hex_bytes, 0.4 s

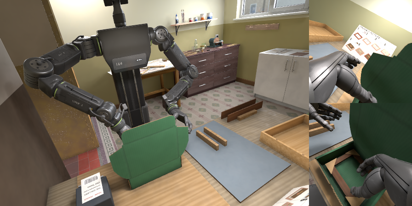R -147 470 597, 4 89 45, 72 29 -63, 35, tips 12 16 104, 20 63 105, 5 63 105, -9 34 55, -18 33 50. L 53 444 626, -35 35 -87, -93 0 38, 81, tips 12 10 103, 18 -88 105, 3 -90 105, -11 -90 102, -24 -87 86. Base. Camera 1442, -6 43 90, 99 13 0

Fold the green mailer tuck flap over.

7D67B77B259098E5D8911800800800800800800800800800800800800800800800800800800800800800000800800800800800800800800800800800800800800800800800800
